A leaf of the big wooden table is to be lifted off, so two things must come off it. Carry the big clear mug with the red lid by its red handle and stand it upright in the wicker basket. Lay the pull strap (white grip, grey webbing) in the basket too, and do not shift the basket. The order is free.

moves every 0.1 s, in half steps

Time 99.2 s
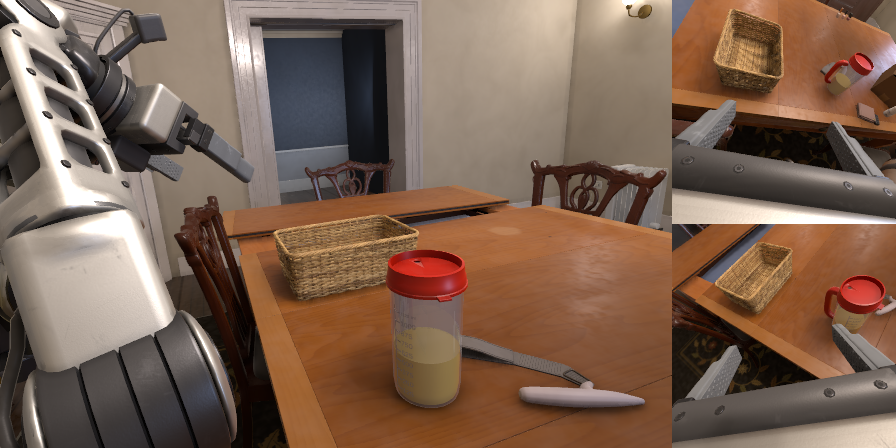C515 R462513372539560570588500452110e473534298 L397516459583555506517485403110e307538478

R500500500500500500460
R511502507500502500460e497502497
R529506518500504500467e492504494
R550512530498506501500e507508502
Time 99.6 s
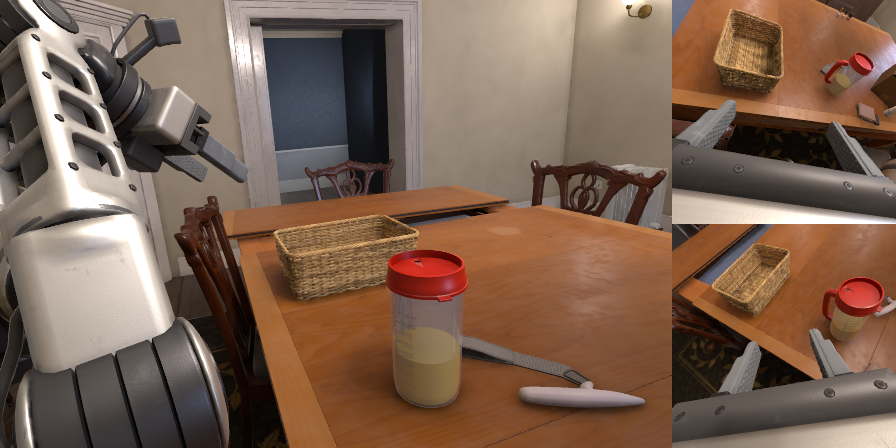C515 R466514375540560569587500450059e472535297 L397516459583555506517485403110e307538478

R568516541498508501500e524508515
R581520549498510501500e528504522
R589522555500514500500e523502518
R592522556498516501500
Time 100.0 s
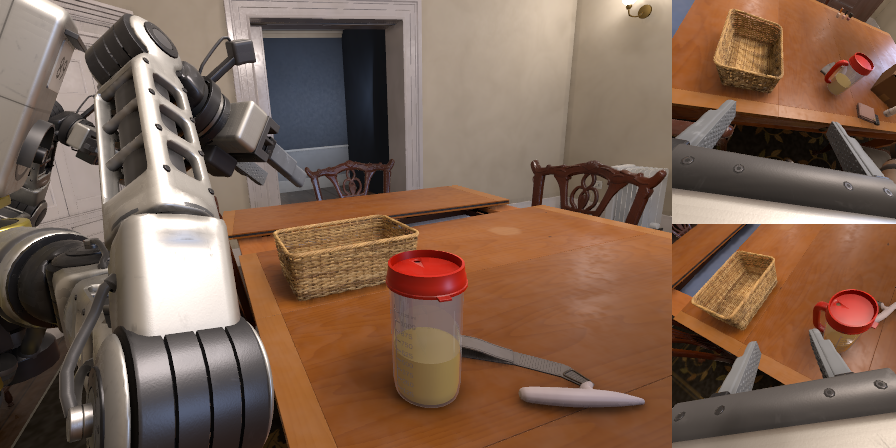C515 R484518385545561565582500443059e477536301 L397517459583555506517485403110e307538478

R595524558498520501500
R596526557498524501500
R596528557499528503500
R592528556497532503500e557490566
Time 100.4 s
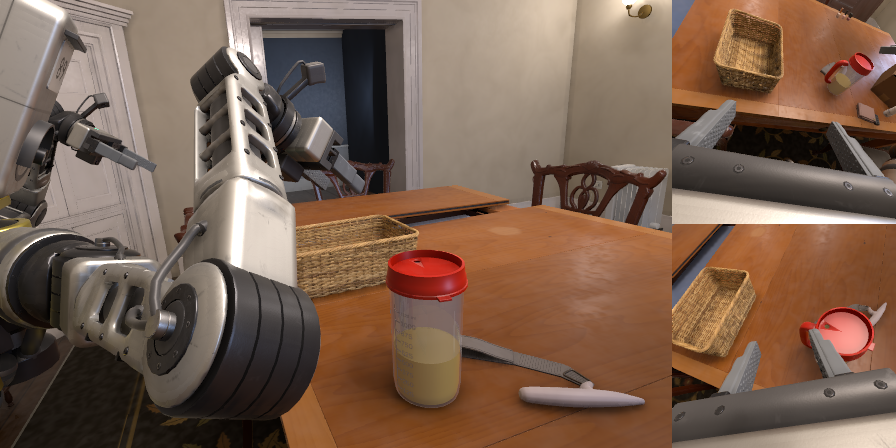C515 R504524398554564554571500429059e483531308 L397516459583555506517485403110e307538478

R589530555497534503500e577520599
R583530549497538503500e585560632
R572530542497540505500e572576643
R559528533497540505500e547558617
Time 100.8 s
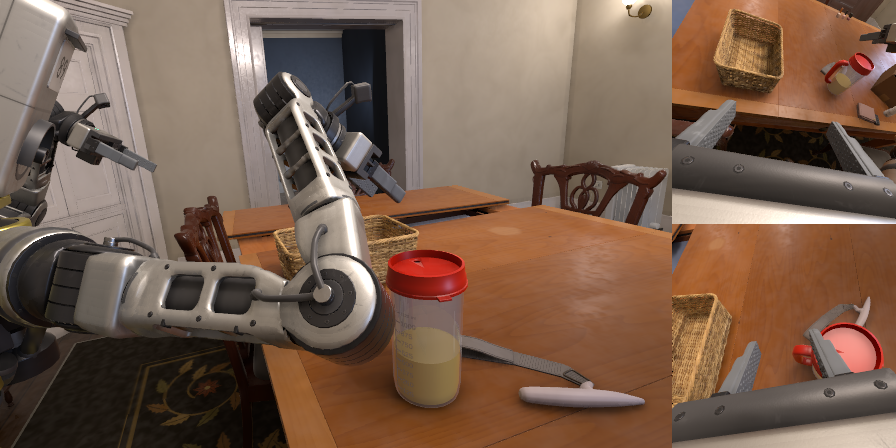C515 R521531408564567537549500413059e499541333 L397516459583555506517485403110e307538478

R549524528497538505500e522520579 Le499500498
R542520524499538504500
R534522520499538504500
R529522518497536505500
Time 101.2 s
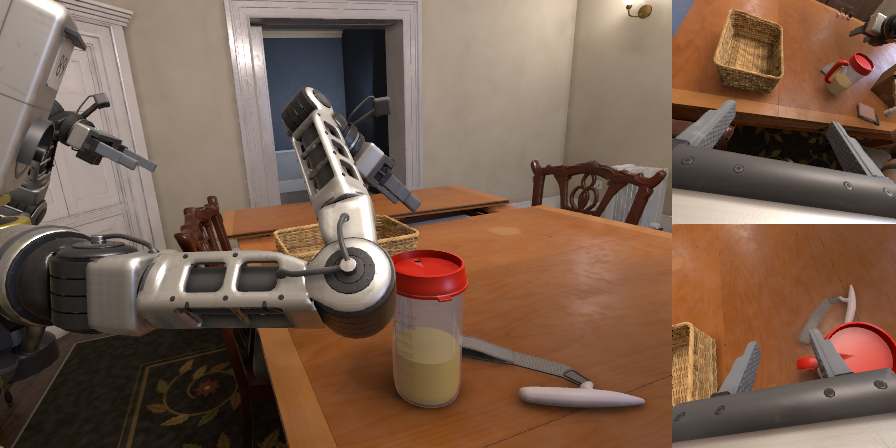C515 R529536413569570517523500403059e502542347 L397516459583555506517485403110e307538478

R526520515500536506500e499456517
R521520512500536506500e497444516
R518522509500538506500e495446518
R515520508500540506500e495450529
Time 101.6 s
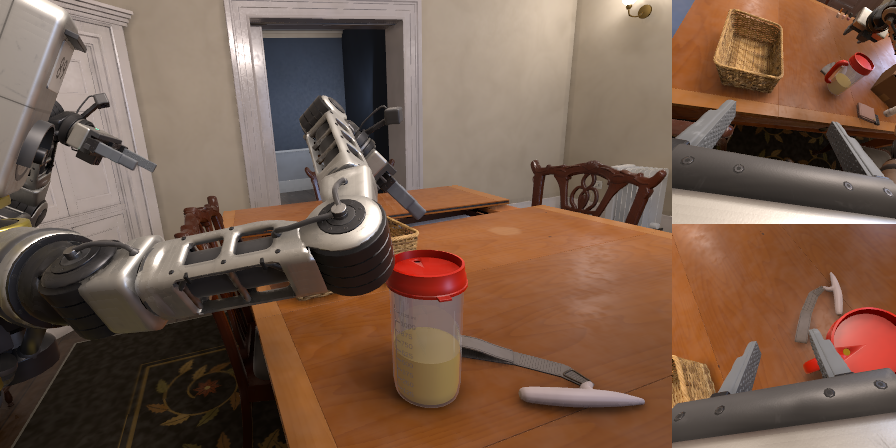C515 R534540415568574497495501400059e502531351 L397516459583555506517485403110e307538478

R511520507500538506500e493452532
R506520504500538506500e493458530
R503518503500538506500e492462532
R501518504502538506500e490464533
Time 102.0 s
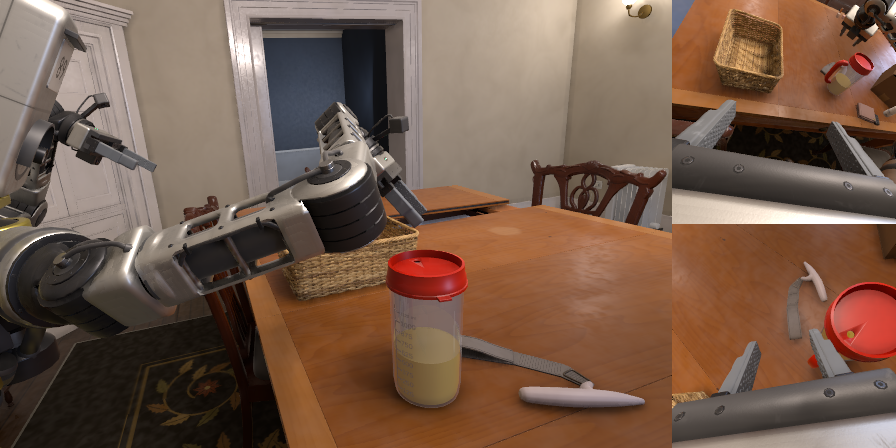C515 R535544416561577479467500406059e501522357 L397516459583555506517485403110e307538478

R499518503502538506500e489466531
R496516499502538506500e489470531
R494516500504538505500e488474529
R492516501504538505500e488478529
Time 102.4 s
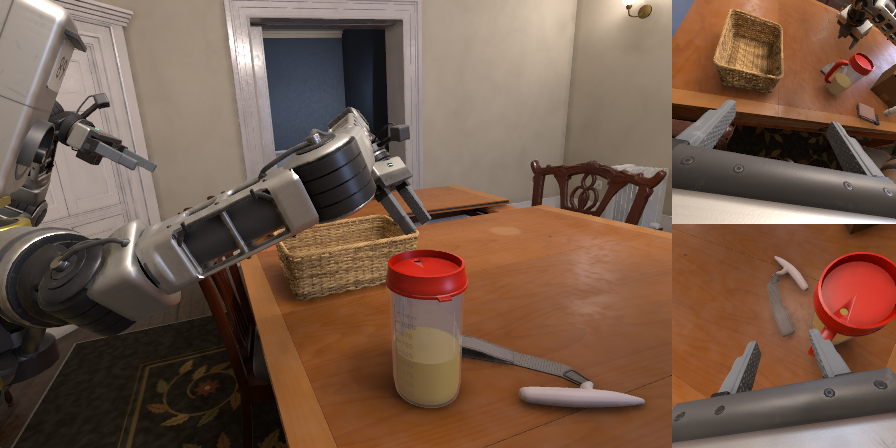C515 R534547416551579466444500417059e498515364 L397516459583555506517485403110e307538478

R489516499504538505500e488480527
R487516498504538505500e488484523
R485516499506538504500e490486522
R484514497506538504500e490486520
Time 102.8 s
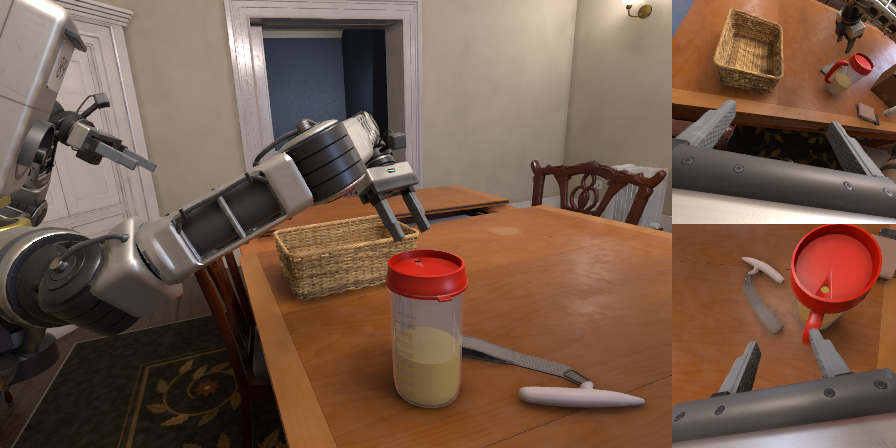C515 R531551416535582455421500439059e496512370 L397516459583555506517485403110e307538478

R484514497506538504500e491488518
R482514497506538504500e492492515
R480514496505538503500e494494513
R480514496505536503500e496496508
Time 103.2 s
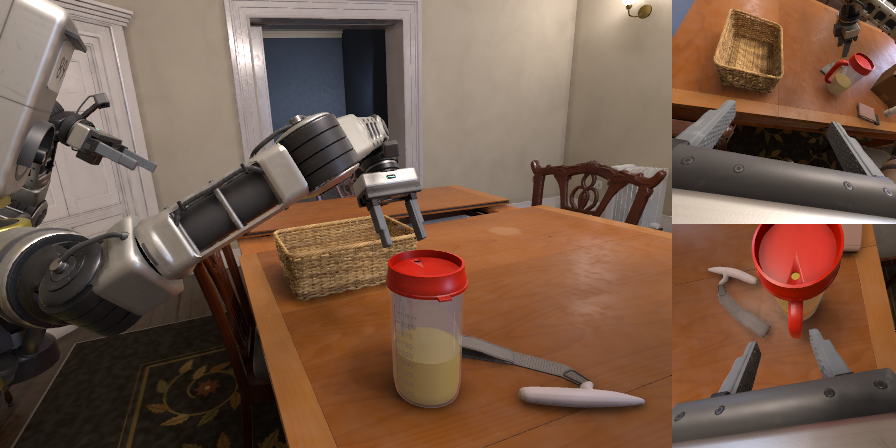C515 R528554415521585451408500461059e494510373 L397517459583555506517485403110e307538478

R482512497505532503500e497496505
R485510499504526501500e499498503
R489508499504520501500
R493504498503514501500
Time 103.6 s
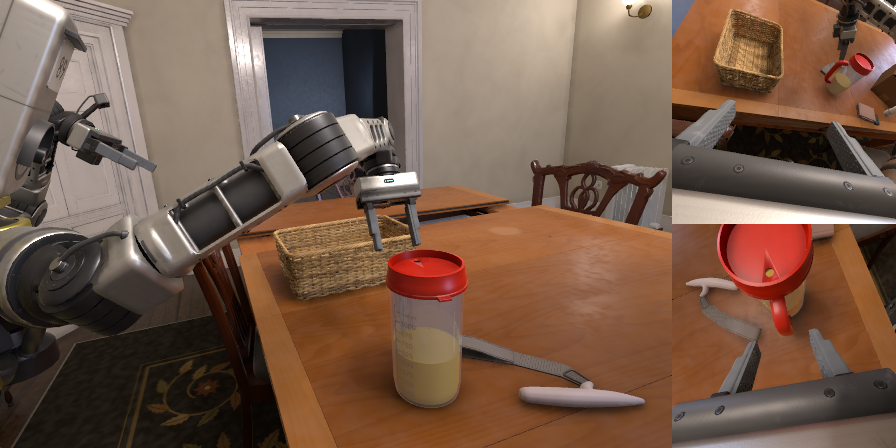C515 R524556415510586451402500480059e494509374 L397517459583555506517485403110e307538478

hold
hold
R501504497
R504518486
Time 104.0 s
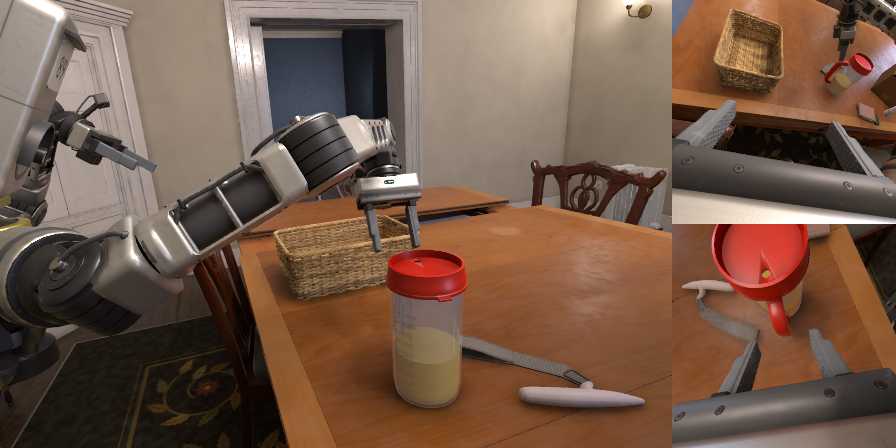C515 R524557414508587451401500483059e494510374 L397516459583555506517485403110e307538478

R506536473
R510550459
R510558453
R510556455
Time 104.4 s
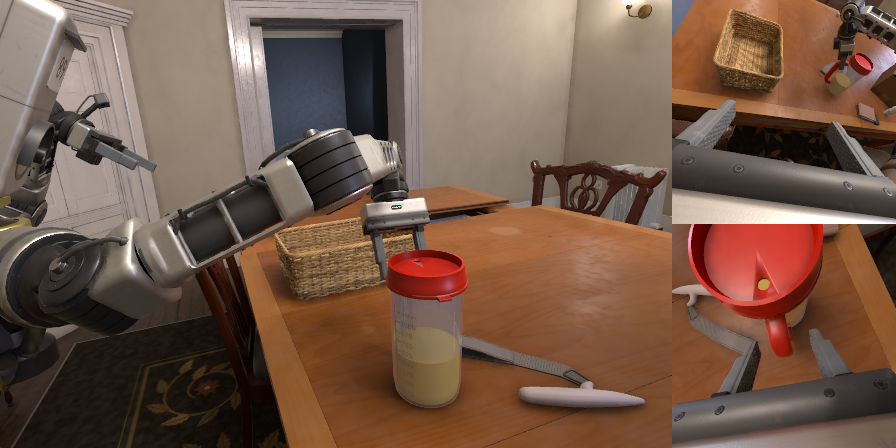C515 R526568405508587451401500483059e498514366 L397516459583555506517485403110e307538478

R508548461
R505536471
R504524480e508522479
R503512489
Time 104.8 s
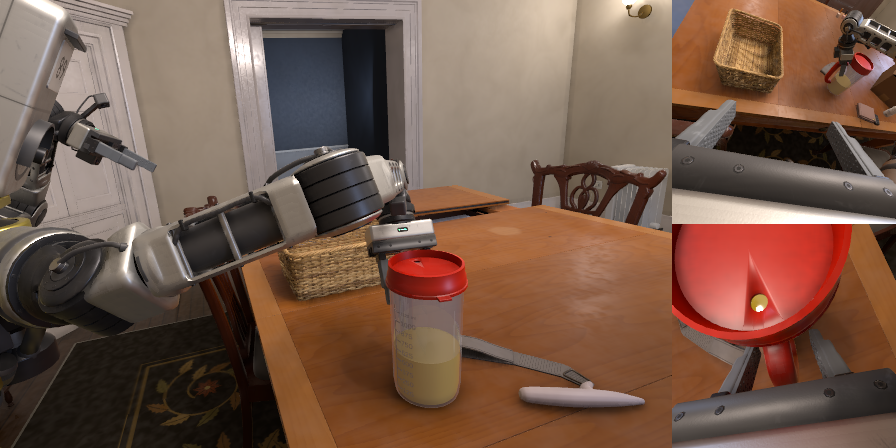C515 R527575399508587451401500483059e500519359 L397516459583555506517485403110e307538478

hold
hold
R501500502499500498460
R501500502499500498460
R500500500500500500460
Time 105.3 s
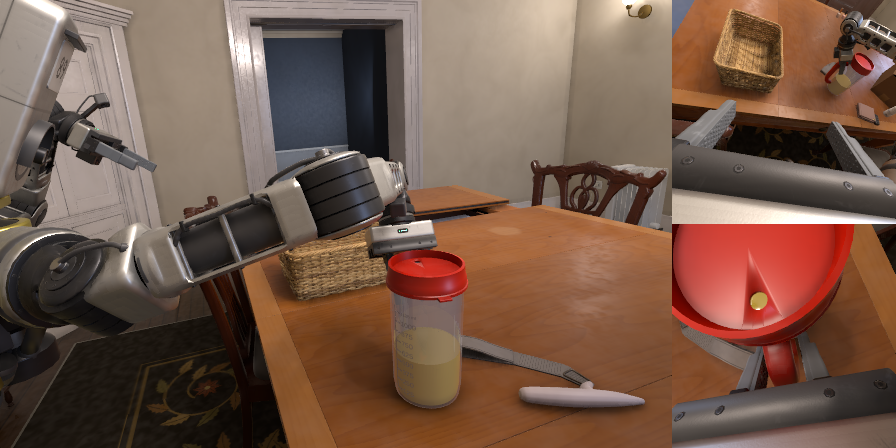C515 R527575400509587451401501483021e500520359 L397516459583555506517485403110e307538478

R499502496500502500479
R499498496
R501484497
R501464497
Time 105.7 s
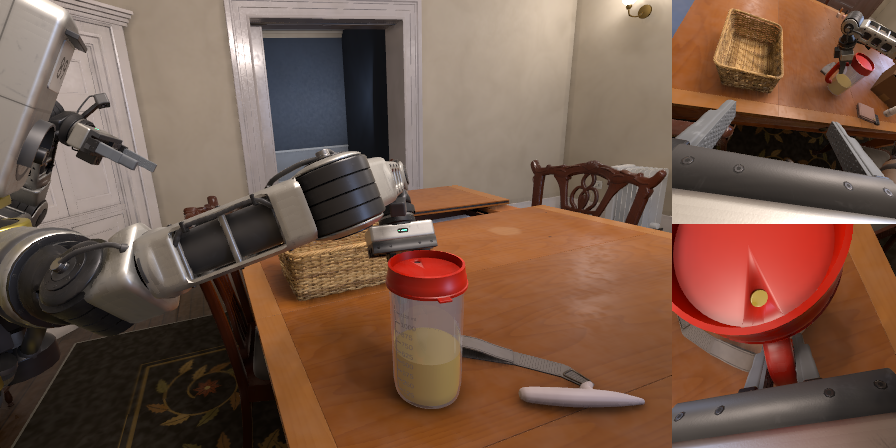C515 R527574399508587451401500484021e500520358 L398517459583556506517485403110e307538478

R500436500
R496420501496500499500e487462511
R497428503e483456512
R498446501e483458512
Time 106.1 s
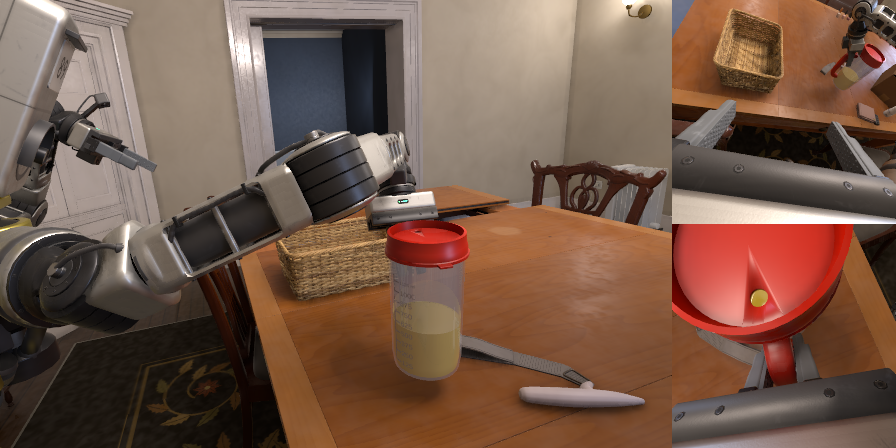C515 R527561400508587452401500484021e498514358 L398516459583555506517485403110e307538478

R500470500e488474508
R500486500e494488506
hold
hold
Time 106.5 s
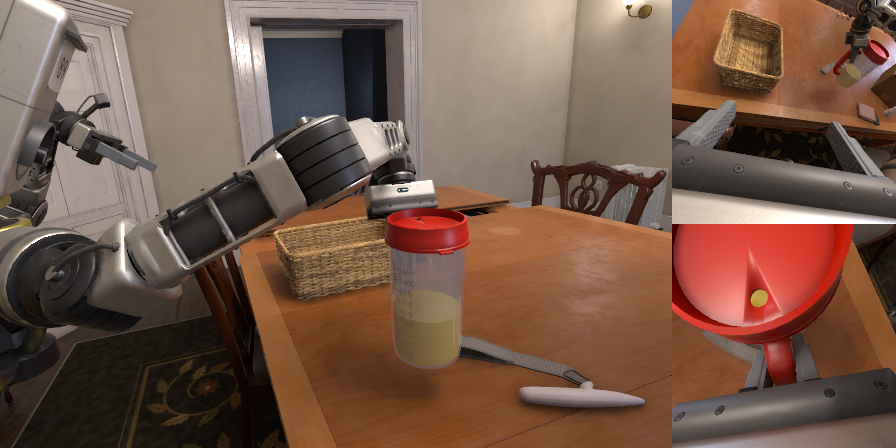C515 R527557400508587452401500484021e496511359 L398517459583556506517485403110e307538478

R497490509494492500500
R497484522494484500500
R497478535496476499500
R495474544496470499500
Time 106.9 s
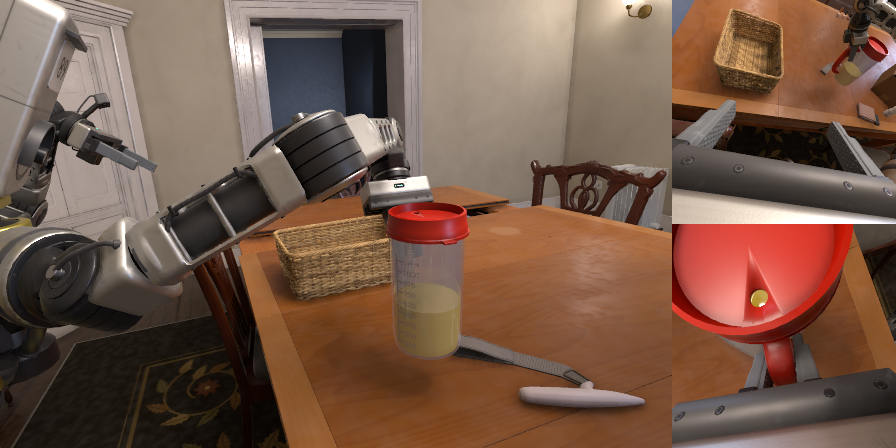C515 R527556403512587451403500476021e495509362 L398516459583556506517485403110e307538478

R496470552496466499500
R495468556497464499500
R495468556497462499500
R493468555497462499500
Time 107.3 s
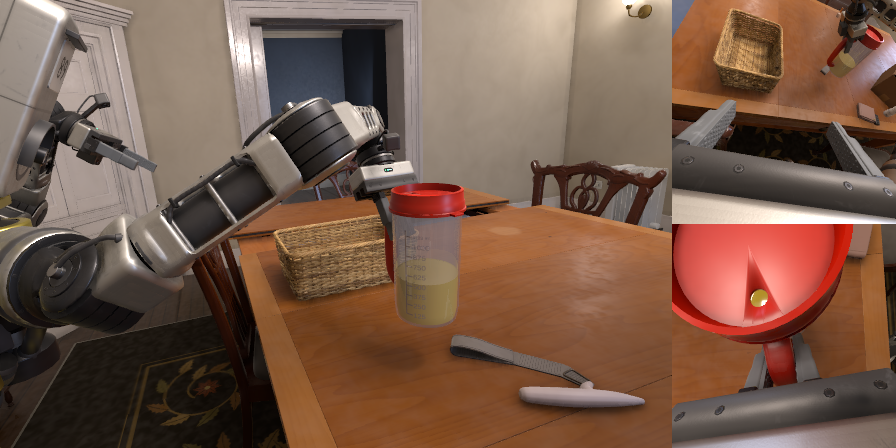C515 R526550415525587457414499448021e493505370 L398516459583556506517485403110e307538478

R493470557497462499500
R493470557496462499500
R493470557496462499500
R494472559497464499500
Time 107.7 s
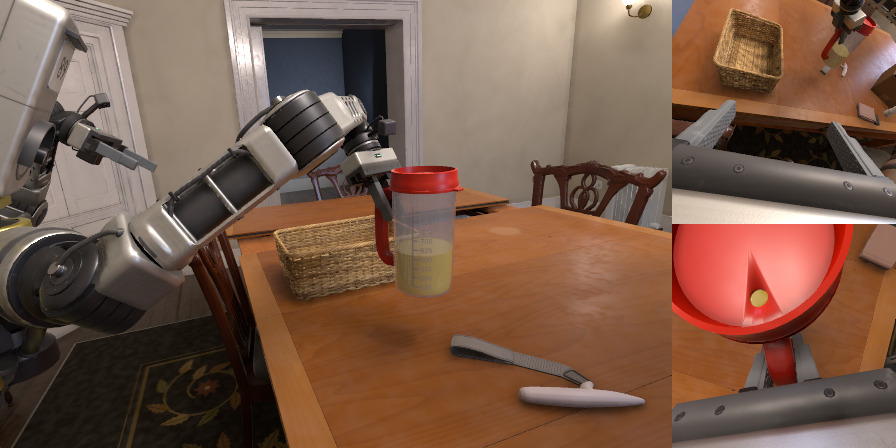C515 R525544428535587465433498426021e489503377 L398516459583556506517485403110e307538478

R494474559499464498500
R493476557499462498500
R493476557497462497500
R491480558497462497500
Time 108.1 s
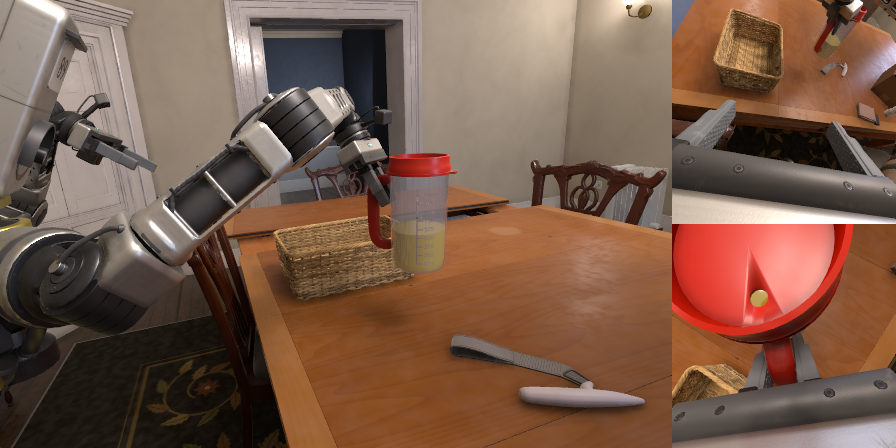C515 R524540441543587476456497410021e486501383 L398516459583556506517485403110e307538478

R492482559499462498500
R493482557499462498500
R491484558499462496500
R490486558499464496500
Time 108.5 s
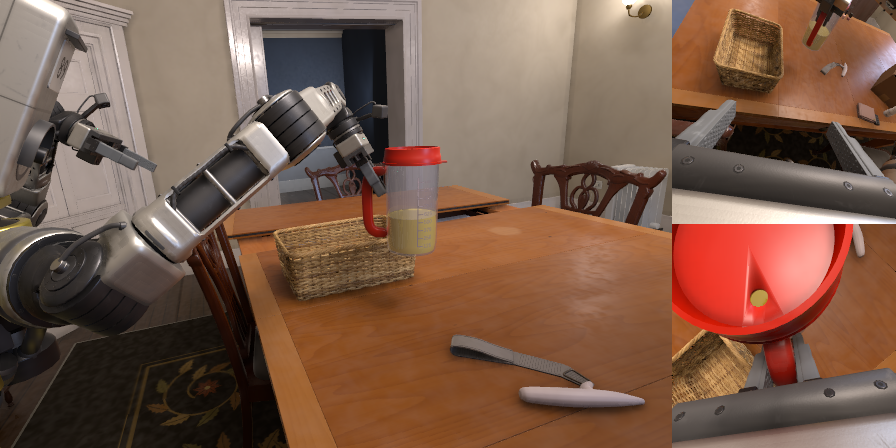C515 R522538453547587490484497401021e483502389 L398516459583556506517485403110e307538478

R491486558499464498500e482500523
R491490558499462498500e484502522
R491492558499462498500e486506521
R490492560499462498500e487508523
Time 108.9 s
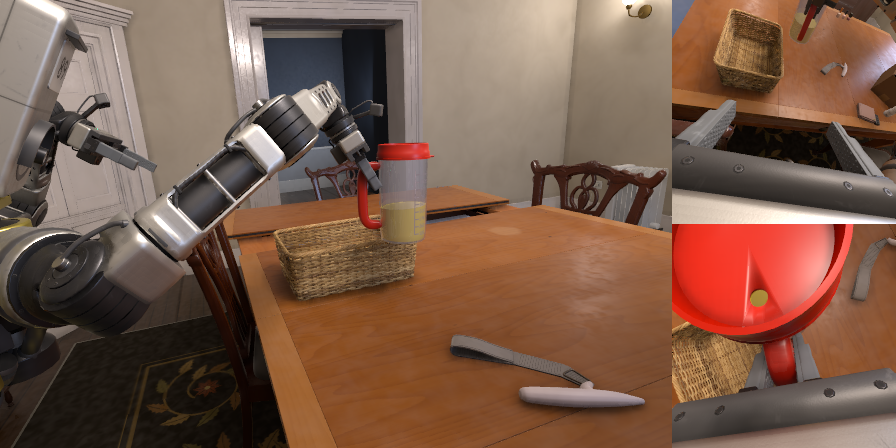C515 R520537466547588503513497401021e480503395 L398516459583556506517485403110e307538478

R490494558499462498500e487510523
R490494558501462496500e485510524
R490494558501464496500e481514527
R488496559501464497500e482516529
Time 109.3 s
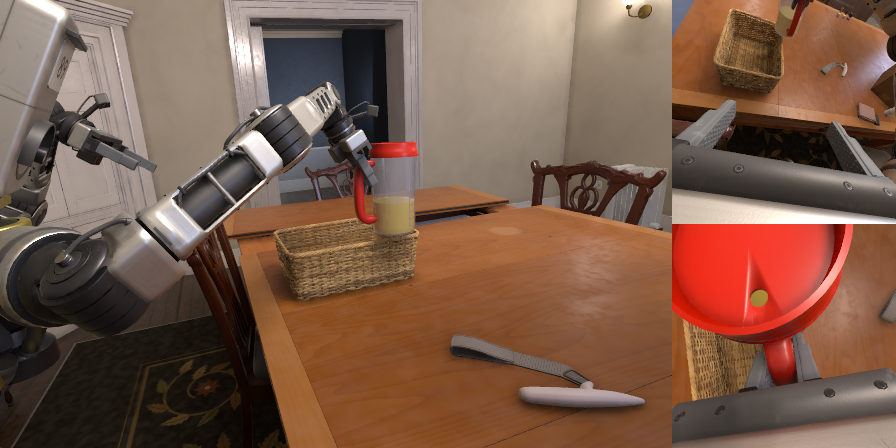C515 R518537479544588516540497408021e477506402 L398517459583556506517485403110e307538478

R488508559501462497500e484520528
R490526554501464497500e490526522
R494560540501474497500e509528503
R495586523501484497500e527528485
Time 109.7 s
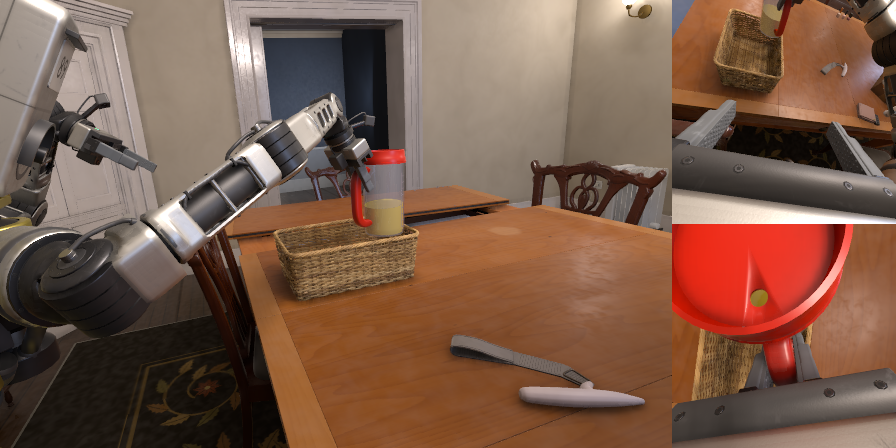C515 R516545490538588527562498422021e476511407 L397517459583555506517485403110e307538478

R499598504e535530478
R499594498e529526480
R499576498e521524487
R499556498e516520491
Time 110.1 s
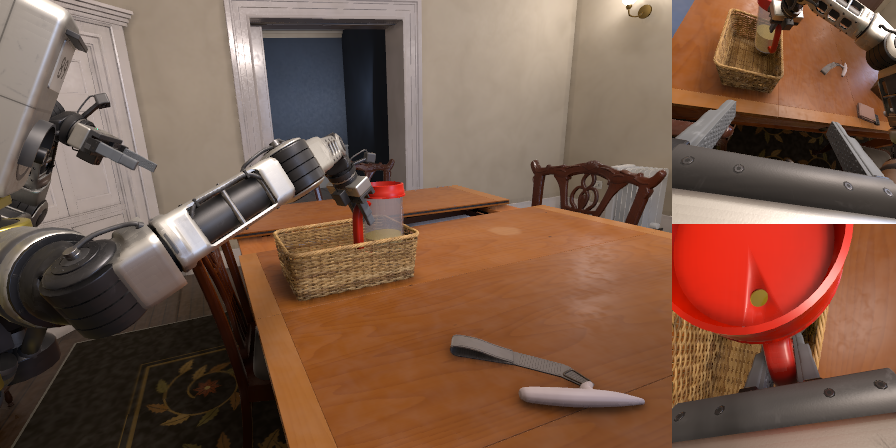C515 R516564491537589528564497423021e482518404 L398517459583556506517485403110e307538478

R499538498e510510491
R499526498e506506492
R499520498e504506494
R501520497e503506497
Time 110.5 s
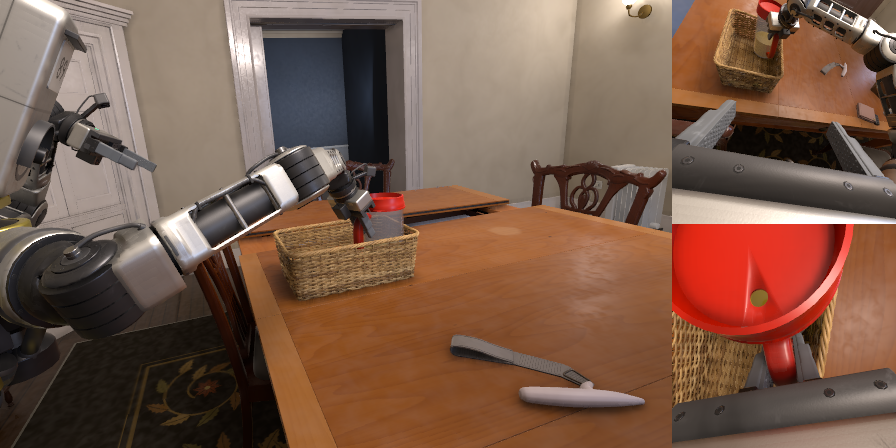C515 R516572491538588529564498423021e484520403 L397516459583555506517485403110e307538478

R501520497e502508499
Re499506503
hold
R498514501
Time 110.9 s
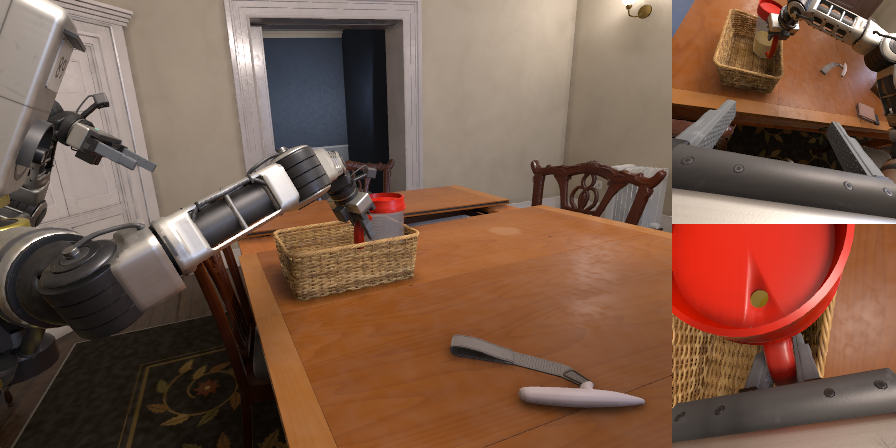C515 R516573490538587530564499423021e484520403 L397516459583555506517485403110e307538478

hold
R500498500497500499500
hold
hold
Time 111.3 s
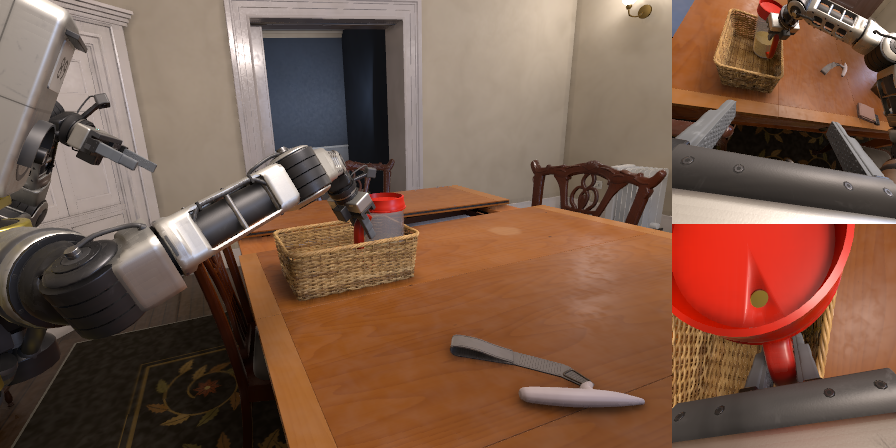C515 R516573491538588530564498423021e484520403 L398517459583555506517485403110e307538478

hold
R500496500497500499500
hold
R499496498
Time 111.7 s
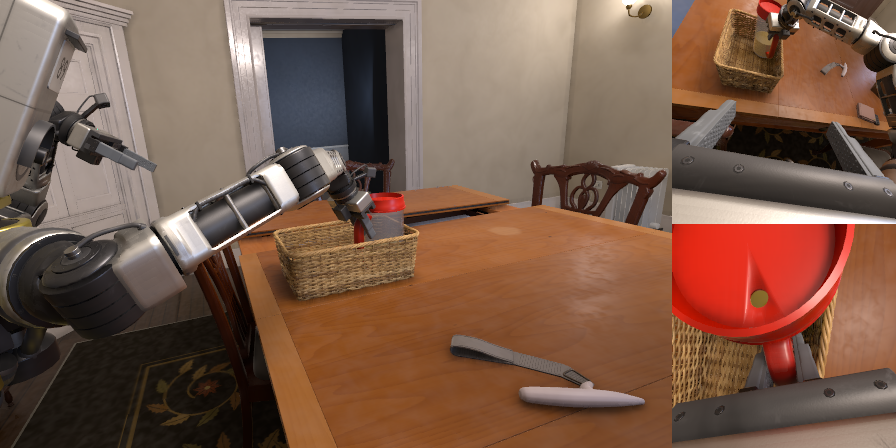C515 R516573491538588529564497423021e484520403 L397516459583555506517485403110e307538478

hold
R499496498498500501523
R500500500502500499500
R500502500502500499500
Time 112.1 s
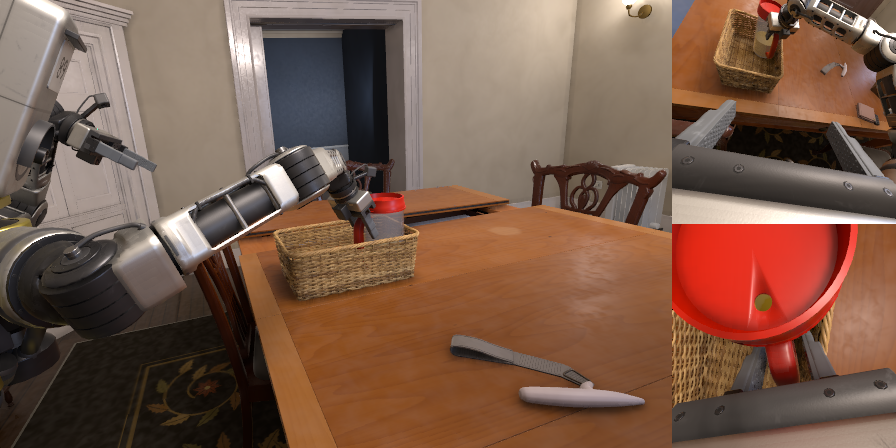C515 R516572491538587530564498423044e484520403 L397516459583555506517485403110e308538478

hold
hold
R492494496
R489484491499500503500
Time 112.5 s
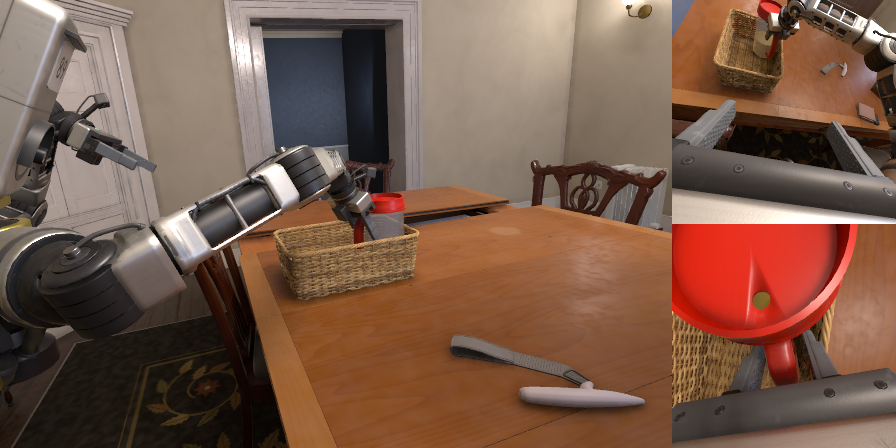C515 R516572490538587530564498423044e484520403 L397516459583555506517485403110e307538478

R484460484
R479436475
R486420456501504497500
R500420437501510497510
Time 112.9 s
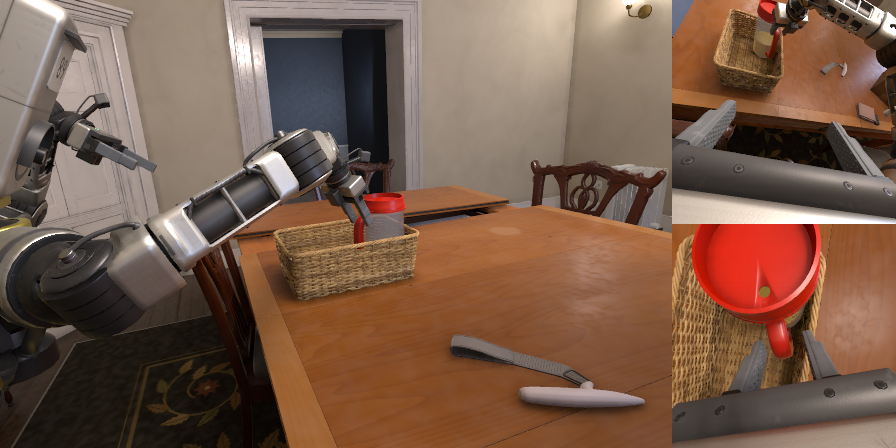C515 R512560485538587529563498423044e486513396 L397516459583555506517485403110e307538478

R520436420501516497500
R537456408501520497500
R547470400501524497500
R549476400501524497500
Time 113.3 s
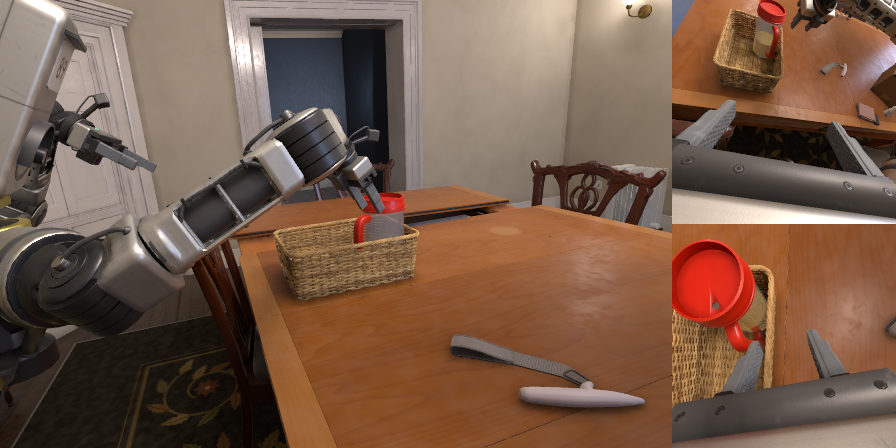C515 R518550468543586526554498416054e491508380 L397516459583555506517485403110e307538478

R549482400501522497500
R551492399501522496500
R553502399501524496500
R551514399501524496500e524546427
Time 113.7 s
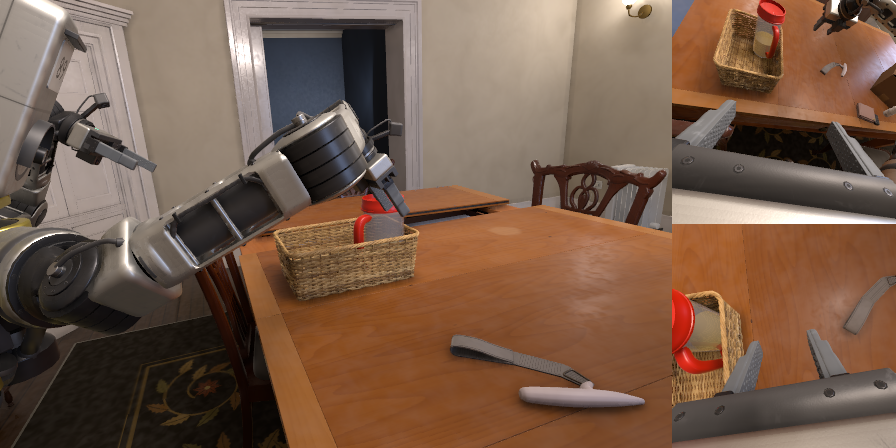C515 R530547444550584518536498407054e496511362 L397516459583555506517485403110e307538478

R549524400501524496500e523558427
R550532402501522496500
R547534405501522496500
R545542405501522496500
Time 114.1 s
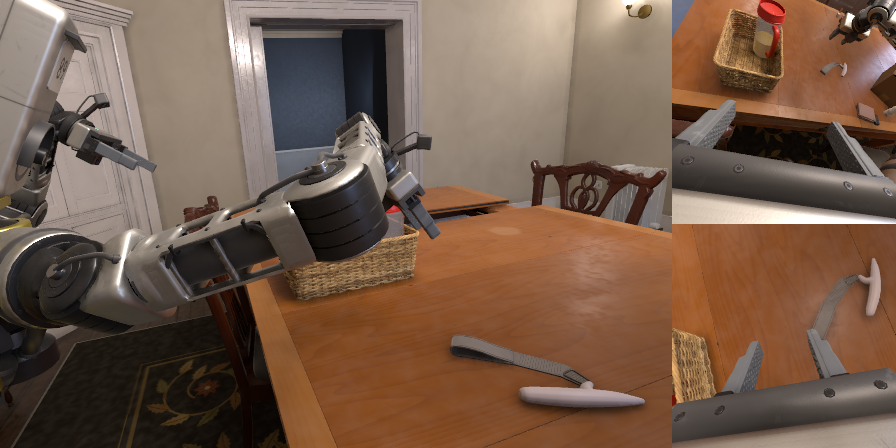C515 R540552425555583512522499403054e500523347 L397516459583555506517485403110e308538478

R545548407501522496500
R545550407501520496500
R544552410499520496500
R542556410499520496500
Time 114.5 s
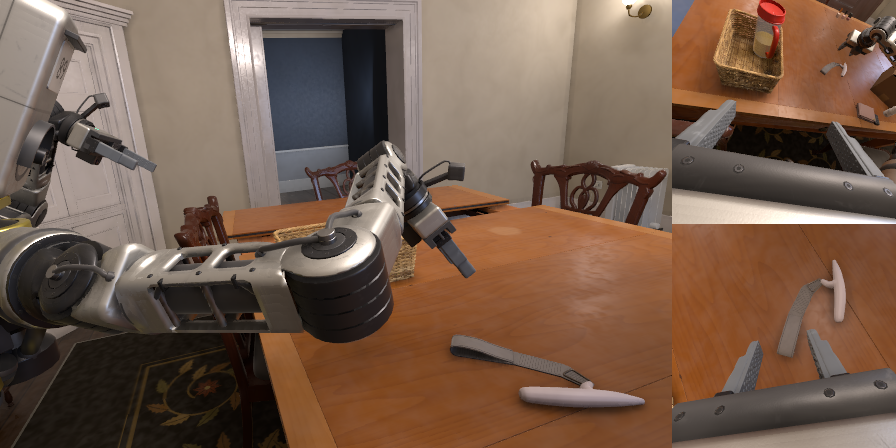C515 R551564402559581502505499400054e499536334 L397516459583555506517485403110e308538478

R541558413499520496500
R540558416501520496500
R538554422501518496500
R533548433499514496500
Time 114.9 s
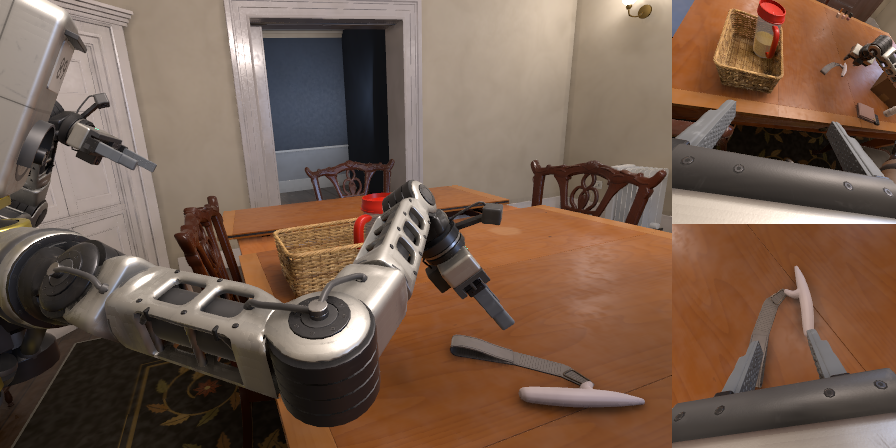C515 R559576384561579494490499400054e495547324 L397516459583555506517485403110e308538478

R525538448499512498500
R516526465499508498500
R508514480499504498500
hold
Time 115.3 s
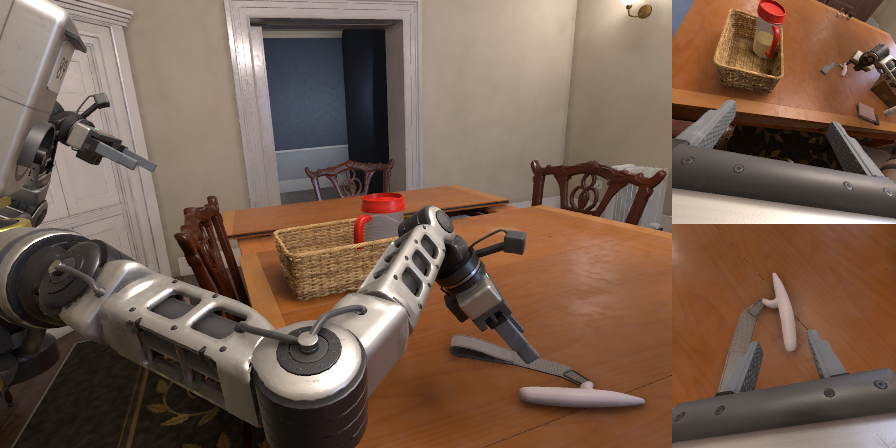C515 R563582376561578489484499401054e493551320 L397516459583555506517485403110e308538478

hold
hold
R500500500
R502504499
R508520498
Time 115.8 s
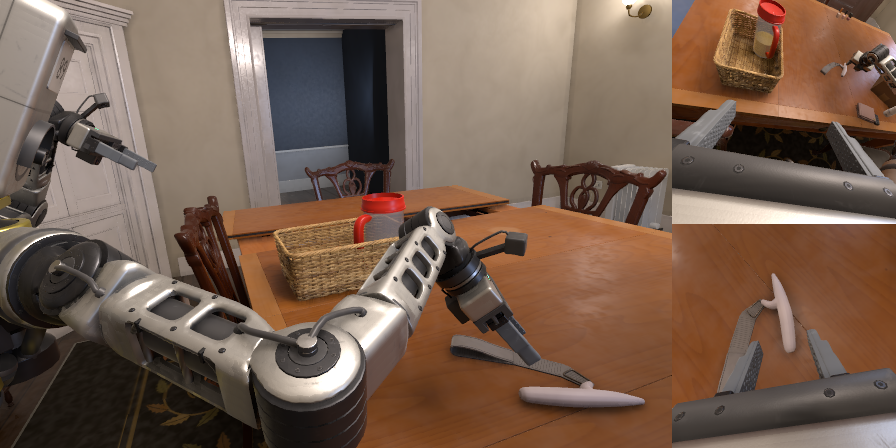C515 R563582375562578489484499401054e492551320 L397516459583555506517485403110e308538478

R515540495500502500500
R521556493e502484499
R523562494502502499500e503482501
R522558495e506482506
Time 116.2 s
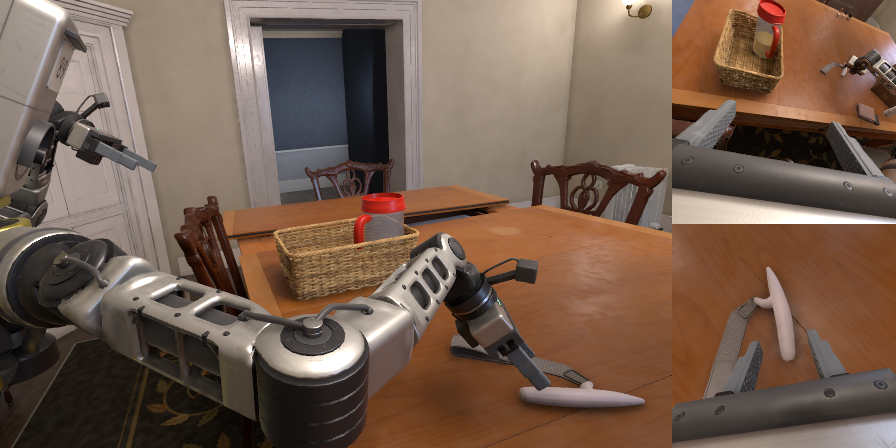C515 R567593374562578489483499401054e493549321 L397516459583555506517485403110e307538478

R519550494
R513538496
R508524498
hold
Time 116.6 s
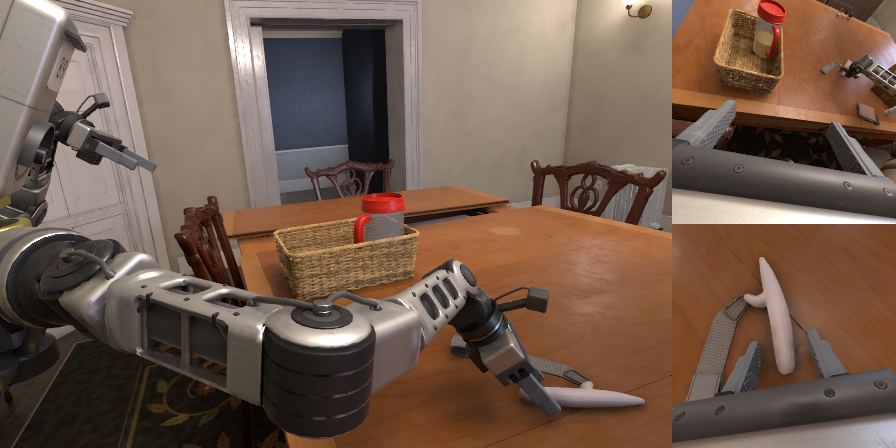C515 R571602373562578489483500402054e494547322 L397516459583555506517485403110e307538478

R500504500
R500500500500500500460
R500500500500500500460
R500500500500500500460
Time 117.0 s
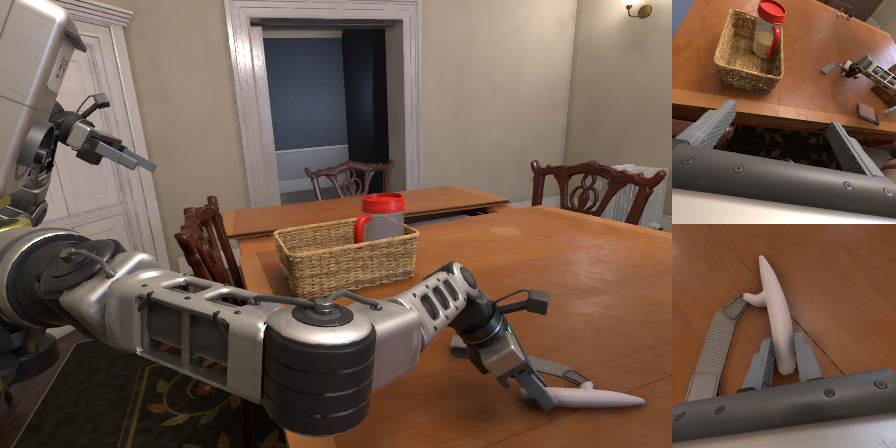C515 R571602373562578489483500402020e494547323 L397516459583555506517485403110e307538478

hold
hold
R500488500
R500470500
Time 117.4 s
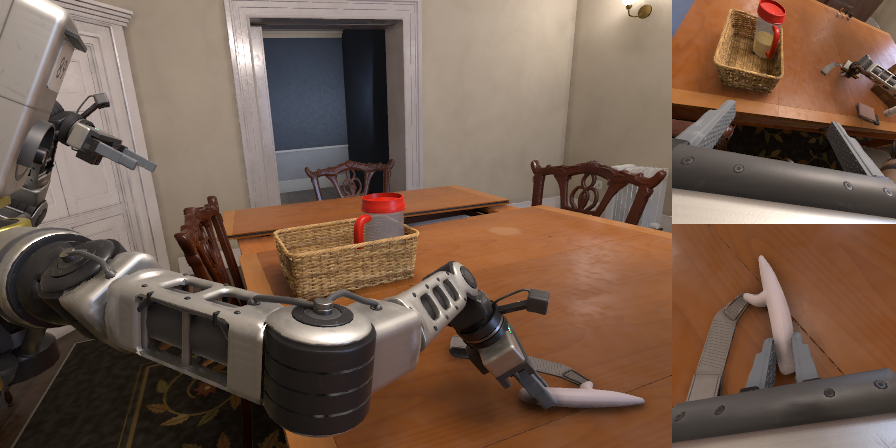C515 R571602373562578489483500402020e494547322 L397516459583555506517485403110e307538478

R500448500
R500430500
R500418500
R500416500
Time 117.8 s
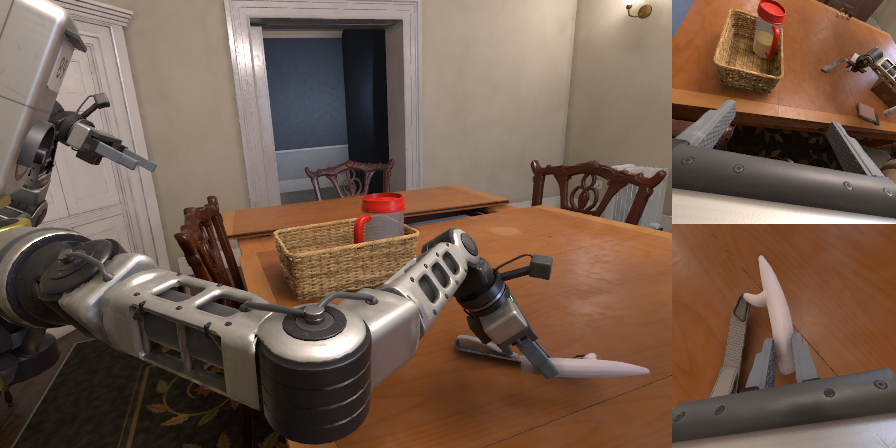C515 R571588373562578489483500401020e494547321 L397516459583555506517485403110e307538478

R500428500
R500444500
R502464499
hold
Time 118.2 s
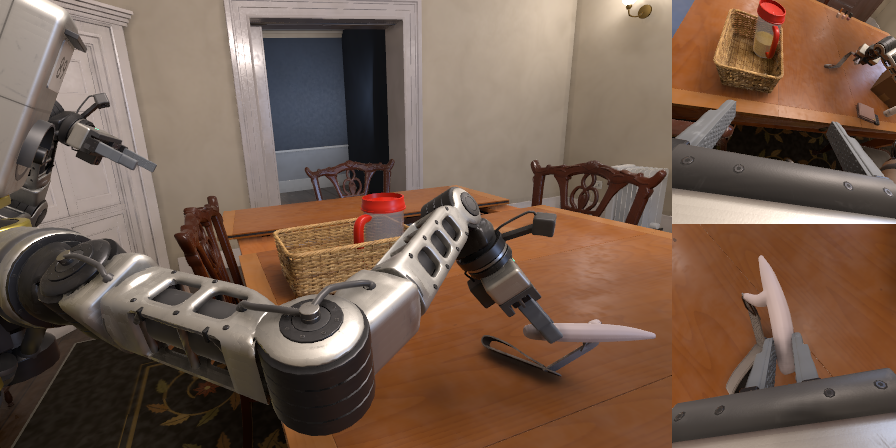C515 R571575373562578489483500402020e494546322 L397516459583555506517485403110e307538478

hold
hold
hold
hold
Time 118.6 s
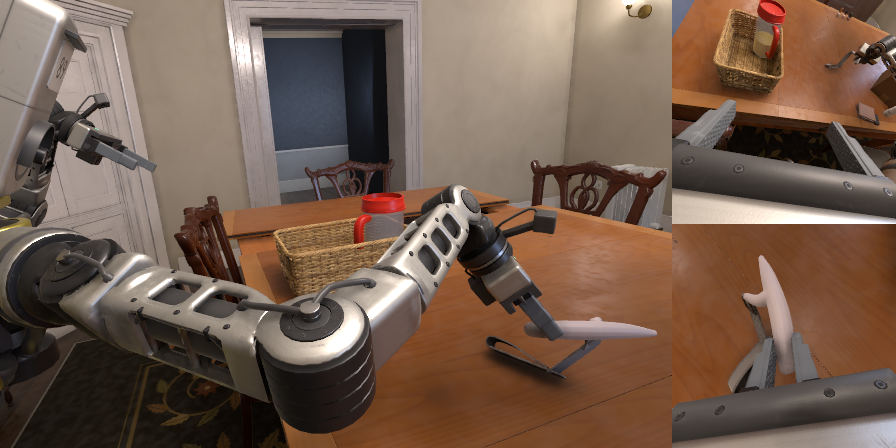C515 R571575373562578489483500402020e494545323 L397516459583555506517485403110e307538478

R497478503499502498506
R495454504
R494428506500504500500
R492414507500506500500
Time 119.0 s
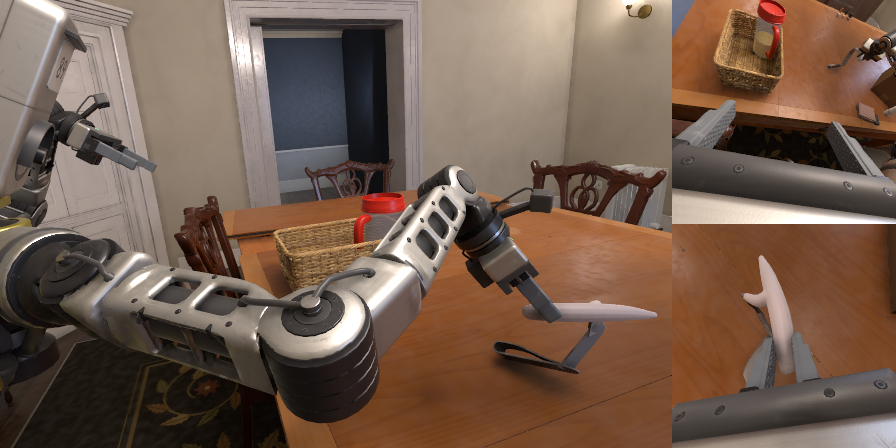C515 R570566374562578488481500402020e495544324 L397516459583555506517485403110e307538478

R487400511
R483392512499504498500
R476392518499504498500
R469394523499504498500
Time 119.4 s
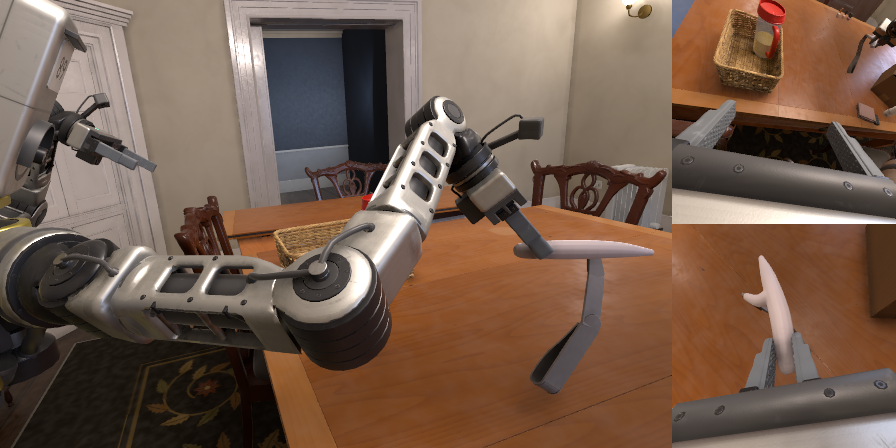C515 R566544377562577486478500402020e498537332 L397516459583555506517485403110e307538478

R461400528499502496500
R454408532e502450533
R452428534499498496500e497448522
R455446529501496496500e492452507
